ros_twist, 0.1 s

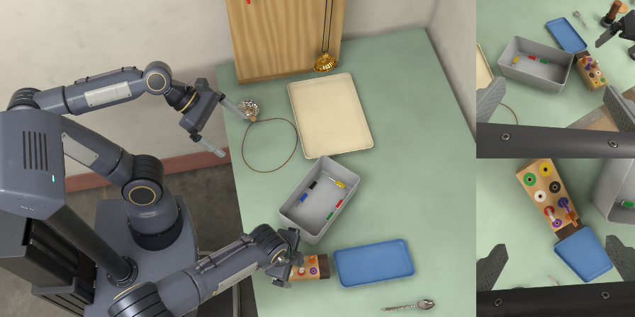R 447 -29 959, 27 10 -96, 35 92 20, 110. L 313 250 1137, 69 -37 -62, -44 -90 5, 110. Camera 414 -386 2193, -7 47 -88, 100 -3 -9

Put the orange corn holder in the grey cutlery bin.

right_twist: {linear: {x: 0.003, y: 0.105, z: -0.066}, angular: {x: -0.63, y: -0.24, z: 1.08}}
right_gripper: {position: 0.110}
left_twist: {linear: {x: 0.000, y: 0.003, z: -0.001}, angular: {x: 0.00, y: 0.00, z: 0.00}}
left_gripper: {position: 0.110}
